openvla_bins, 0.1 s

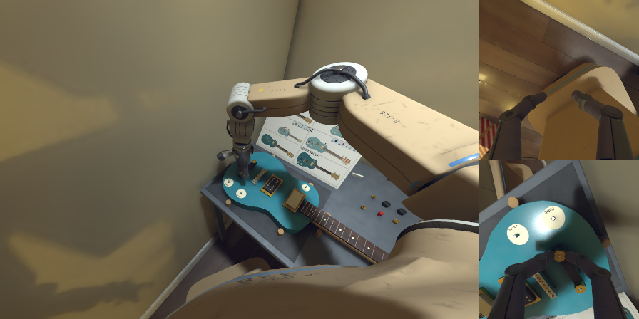R 8 52 637, 0 66 75, -31 -72 62, 15, tips 0 -16 146, 0 16 146. L -321 727 578, 0 66 75, 22 -73 64, 40, tips 0 28 146, 0 -28 147. Base. Head -20 49. Camera 1344, 0 -66 -75

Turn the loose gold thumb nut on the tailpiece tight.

128 128 128 128 128 128 45 128 126 128 128 130 128 128 128 128 128 128 128 81 128 128 128 128 128 128 128 128 128 128 128
